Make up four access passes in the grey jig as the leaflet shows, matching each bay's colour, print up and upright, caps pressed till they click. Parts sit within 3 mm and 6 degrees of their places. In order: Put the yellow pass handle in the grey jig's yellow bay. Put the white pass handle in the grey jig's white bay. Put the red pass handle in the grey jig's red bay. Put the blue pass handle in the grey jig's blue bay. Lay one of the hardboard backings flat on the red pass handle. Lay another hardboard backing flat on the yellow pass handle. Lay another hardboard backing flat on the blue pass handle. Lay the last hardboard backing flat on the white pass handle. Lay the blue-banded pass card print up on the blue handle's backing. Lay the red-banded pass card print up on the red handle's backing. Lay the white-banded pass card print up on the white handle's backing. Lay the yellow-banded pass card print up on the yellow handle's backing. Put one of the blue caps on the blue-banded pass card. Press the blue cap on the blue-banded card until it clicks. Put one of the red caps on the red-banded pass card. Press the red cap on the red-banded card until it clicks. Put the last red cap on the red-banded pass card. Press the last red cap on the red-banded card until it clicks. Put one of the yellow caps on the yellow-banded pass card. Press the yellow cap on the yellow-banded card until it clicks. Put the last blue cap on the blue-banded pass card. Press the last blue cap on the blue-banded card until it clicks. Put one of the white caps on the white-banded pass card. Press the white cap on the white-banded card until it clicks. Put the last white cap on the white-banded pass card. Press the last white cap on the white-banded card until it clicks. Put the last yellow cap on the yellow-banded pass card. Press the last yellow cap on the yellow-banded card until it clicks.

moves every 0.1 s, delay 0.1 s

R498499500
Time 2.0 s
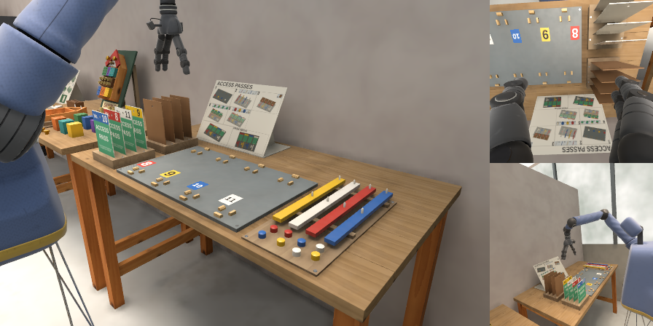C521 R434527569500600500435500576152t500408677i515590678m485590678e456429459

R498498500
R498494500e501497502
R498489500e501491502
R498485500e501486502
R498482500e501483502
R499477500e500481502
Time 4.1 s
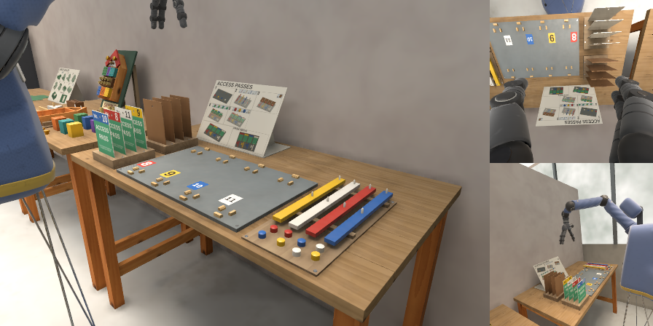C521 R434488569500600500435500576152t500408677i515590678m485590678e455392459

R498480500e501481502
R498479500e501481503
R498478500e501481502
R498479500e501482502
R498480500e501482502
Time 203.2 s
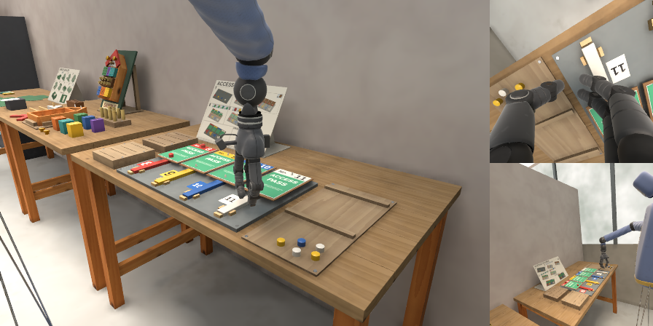C521 R505596445499600500475500597024t500476677i515523678m485522678e479470348

R530502455499505499500e488505475
R527506459499504500500e491504480
R523511464e494505485
R517510473500501499500e494504490
R510506483
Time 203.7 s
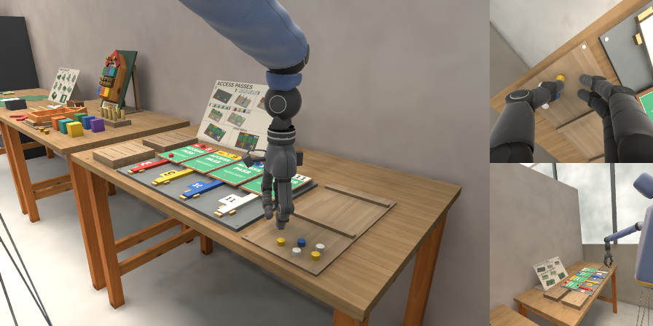C521 R520599422499600500483500599024t500476677i515523678m485522678e473471335

R504502492
hold
hold
hold
hold
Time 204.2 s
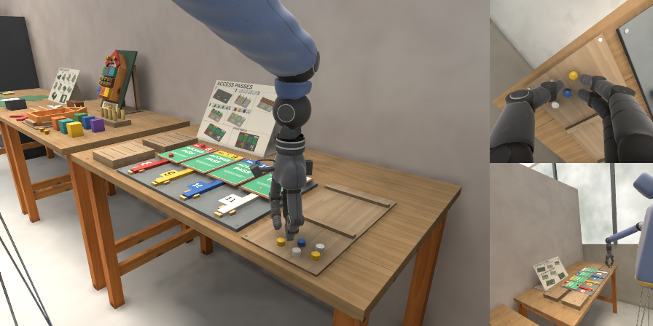C521 R524602417500600500483500599024t500476677i515523678m485522678e472472333

R494503500
R491509500
R492511499
R494510499t500505500i500495500m500495500
R496510500i500494500
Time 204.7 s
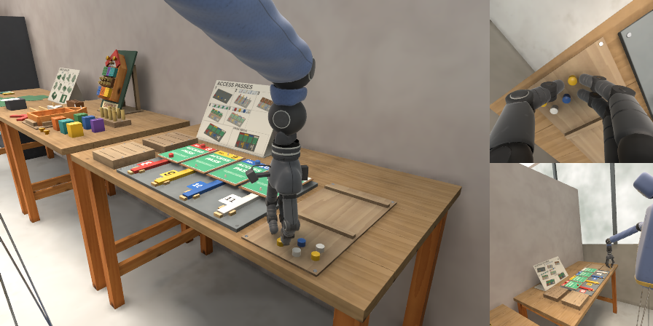C521 R521605417500600500483500599024t500476677i515523678m485522678e472473333

R498509500t500505500m500495500
R499504500t500505500i500494500m500494500
Rt500505500i500494500m500495500
Rt500505500m500495500
Rt500501500i500494500m500494500
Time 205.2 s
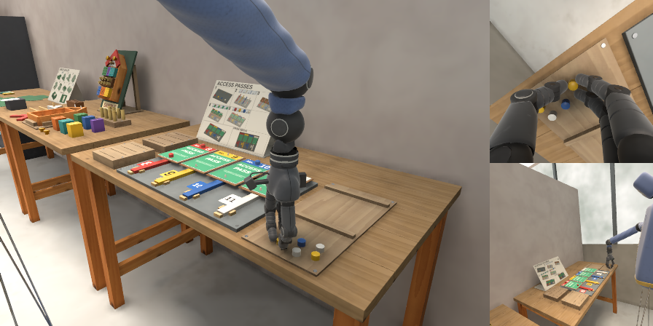C521 R521609417500600500483500599010t500483677i515516679m485515678e472474333

Rt500503499i500498499m500498499
Rt500506497i500496498m500496498
Rt500510496i500495497m500495497
Rt500509497
Rt500508497i500495498
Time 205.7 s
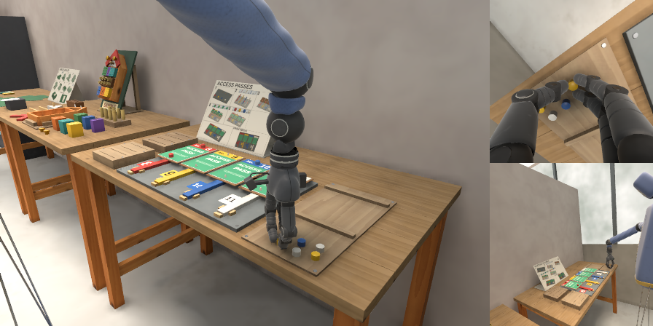C521 R521609417500600500483500599006t500484676i515513678m485513678e472474333

hold
hold
R498492500
R498484501
R497477505
R495474512
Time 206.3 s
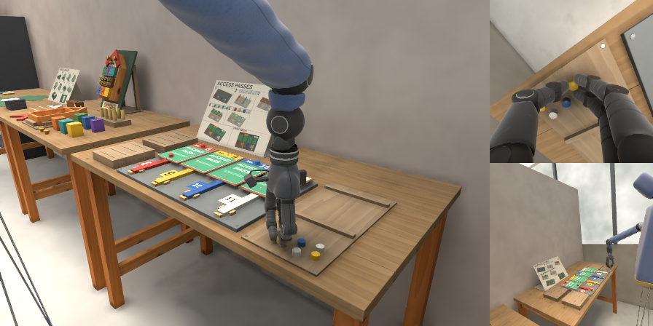C521 R521606417500600500483500599006t500484676i515513678m485513678e472474332

R491476525499499500500
R487482538499497500500e514491526
R484489548500495500500
R483495552500493501500
R482499552500492501500
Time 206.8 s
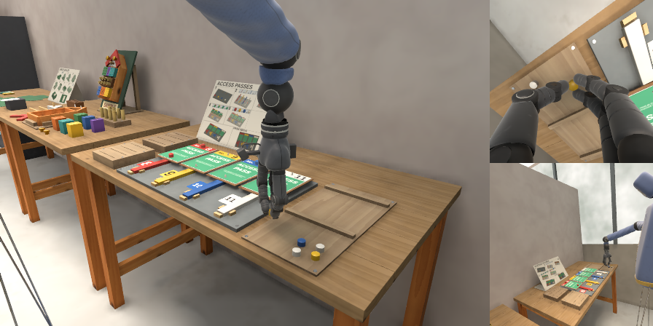C521 R516596433501600500479500598006t500484676i515513678m485513678e476470341

R482498552500492500500
R481498551500492500500e515497544
R481498552501492500500e514496546
R482498553501492500500e512498546
R482498553501492500500
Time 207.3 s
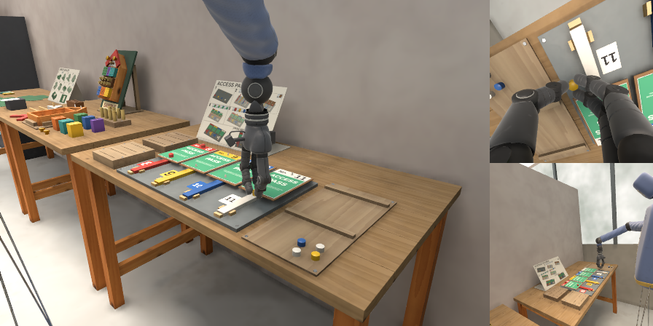C521 R507596460500600499465501594006t500484676i515513678m485513678e485469364

R481500551500492500500
R483496552500492500500
R482499552500492500500e506500549
R481499553501492500500e504499549
R481498553501492500500e501501550
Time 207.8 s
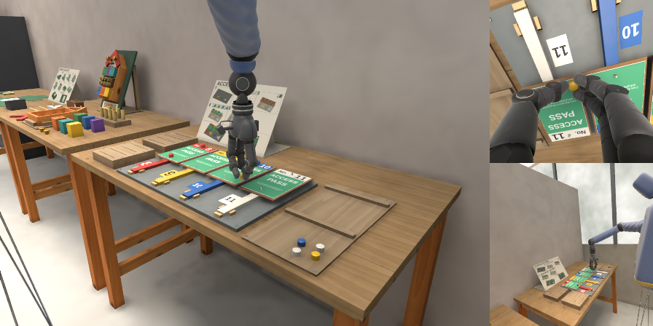C521 R497597489500600499451501587006t500484676i515513678m485513678e489468391

R481498552501492500500e499504550
R482499551500492499500e498505549
R483496552501492499500e496502551
R482499552501492500500e493503551
R481500552501492500500e491504551
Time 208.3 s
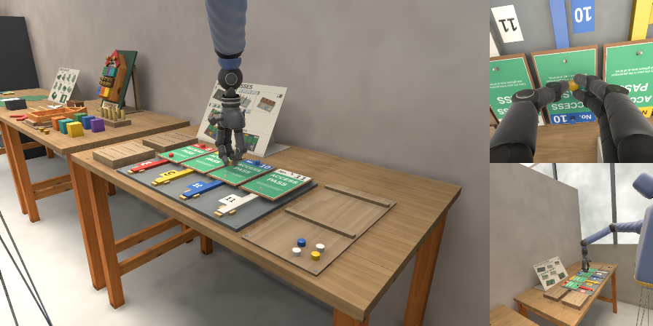C521 R487596520500600500437500578006t500484676i515513678m485513678e487468424

R481500552500492500500e490506550
R483496552501492499500e487504550
R483500546500494499500e486505548
R485502540500496500500e487506541
R489501531501498500500
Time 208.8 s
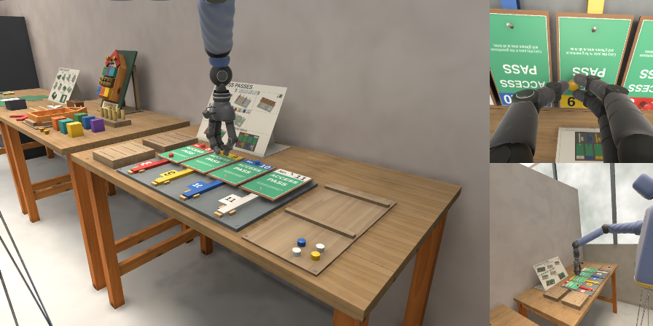C521 R479597545500600499428501569006t500484676i515513678m485513678e482470446

R492503519
R496499509
R498499502
hold
hold
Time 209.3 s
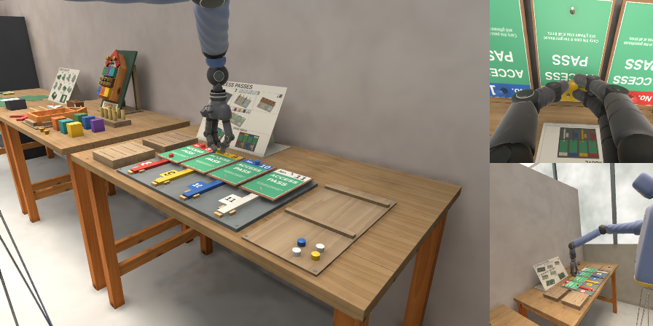C521 R476598554500600500427500568006t500484676i515513678m485513678e479471454

hold
R505499504
R511500508
R515502510
R515503510
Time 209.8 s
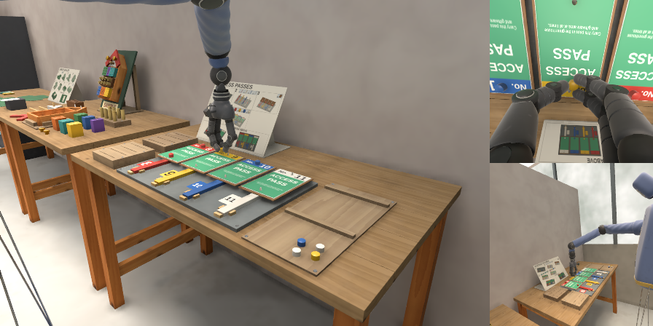C521 R479598557500600500427500568006t500484676i515513678m485513678e478471456

R511502508
R506502504
R501503502
R500504500
R499505500
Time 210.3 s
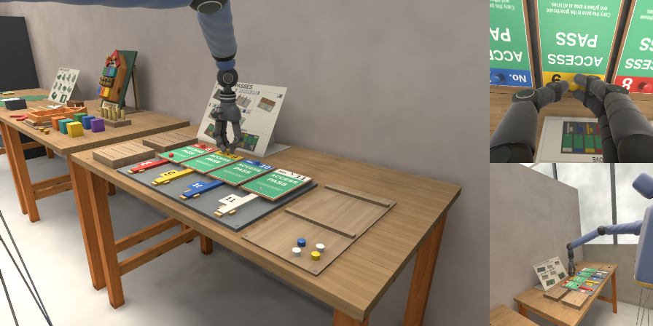C521 R484601560500600500427500568006t500484676i515513678m485513678e477473459

R498504500
R498502500
hold
hold
R499499500t500504499i500497499m500497499
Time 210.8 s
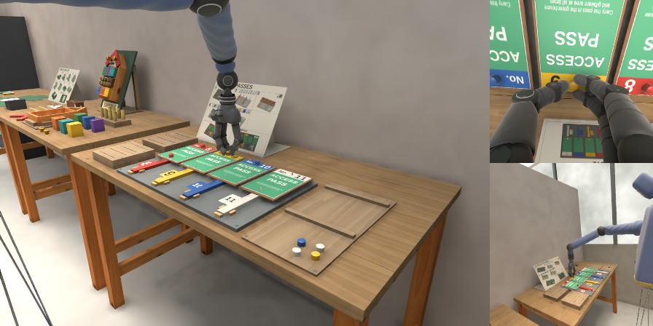C521 R484603560500600500427500568006t500485676i515513678m485513678e477475460

R499500500t500501500i500499500m500499500
R499499500t500498500i500502500m500502500
R499497500t500497500i500503500m500503500
R498491500t500497500i500503500m500503500
R497486501t500498500
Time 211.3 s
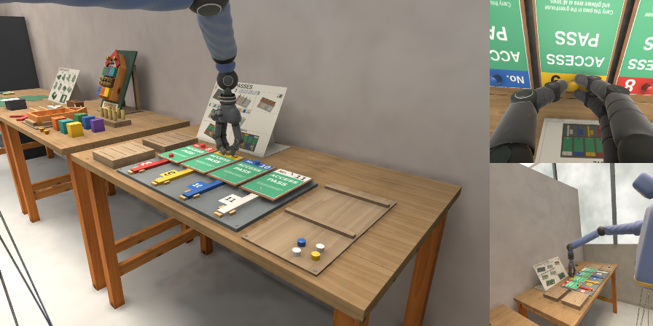C521 R484602560500600500427500568011t500482677i515515678m485515678e477475460

R495486504i500502500m500502500
R492490507i500502500m500502500e496495510
R489495509
R489498510
R492502506
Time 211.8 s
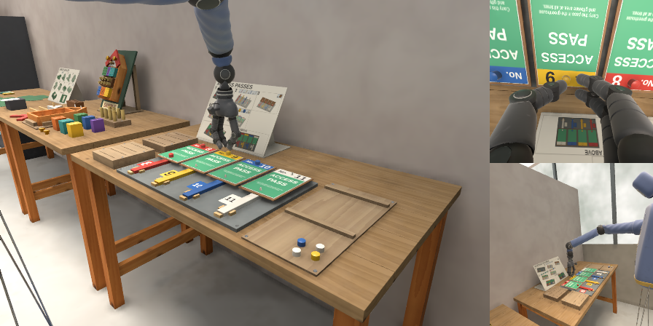C521 R481598563500600500427500568015t500481677i515518678m485518678e476471462

R496502503
R498503501
R498503500t500499500
R498504500
R498507500
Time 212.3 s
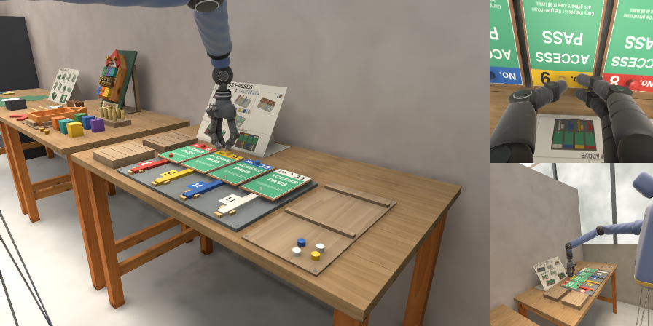C521 R480599564500600500427500568015t500481676i515518678m485518678e475472464

R498509500
R498510500
R498510500t500498502
hold
Rt500497503
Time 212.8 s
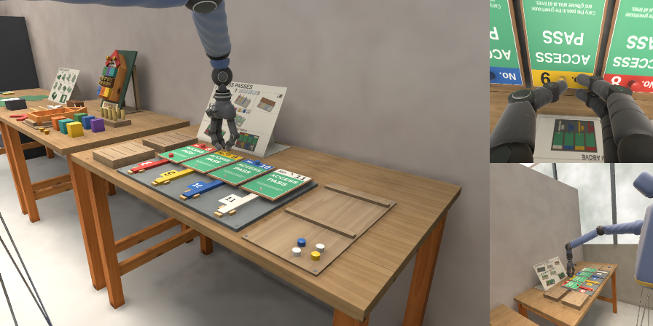C521 R480600564501600499427501568014t500481675i515518678m485518678e474473465

hold
R497509500t500496503
R498502500t500496503
R498494499t500492503i500504500m500504500
R501488493t500492503
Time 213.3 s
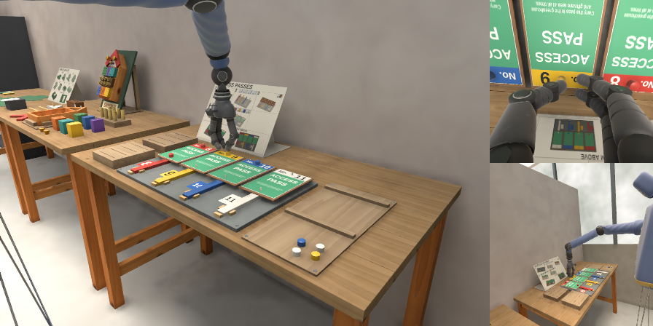C521 R479599564501600499427501568016t500480677i515518678m485518678e474473465

R504484484501501501500t500494501
R508487472501503500500t500500499
R512494462500504500500t500502498e514497467
R516499454500504500500e515498460
R517499451500504501500t500501499e515498456
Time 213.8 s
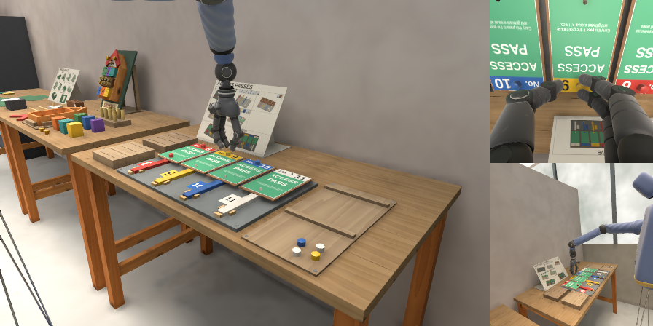C521 R484595551501600500430500571025t500475677i515522678m485522678e480469452

R518499449499504501500
R518499449499504500500
R518500448499504500500
R518499449500504500500e508500453
R518499449500505500500e506500454
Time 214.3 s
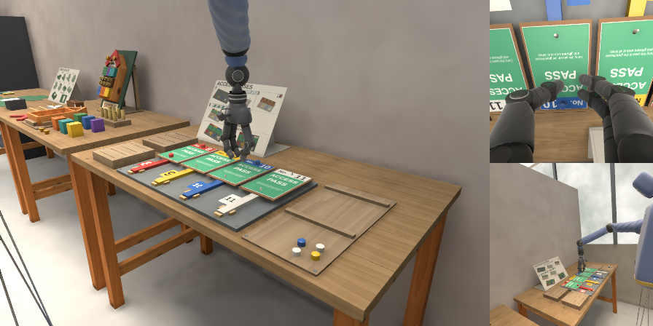C521 R495595523500600500436500576024t500476677i515522678m485522678e487468426

R518499448499505500500e504499456
R518497449499504500500
R517500449500504500500
R519499449500505500500
R518499448499505500500e498501458
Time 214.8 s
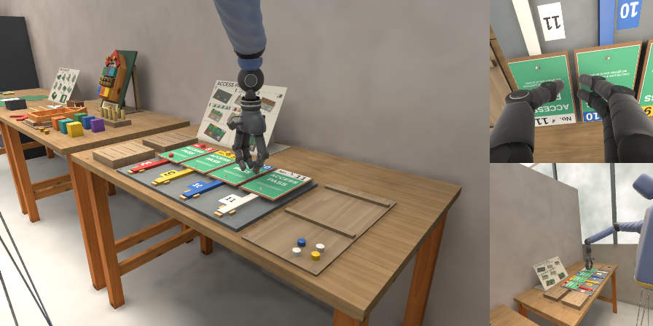C521 R506595495500600500442500582024t500476677i515522678m485522678e489467399

R518499449499504500500e497498459
R518499450500504500500
R518500449500504500500
R518500448499504500500
R518498449499505500500
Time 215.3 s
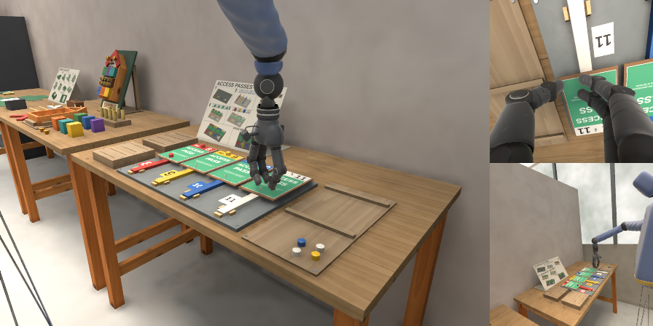C521 R516596468500600500449500586024t500476677i515522678m485522678e487467375

R518498449500505500500e489501463
R518499448500504500500e489500464
R518498449499504500500e489503465
R518499450499504499500e489503469
R517504450499504499500e489506472
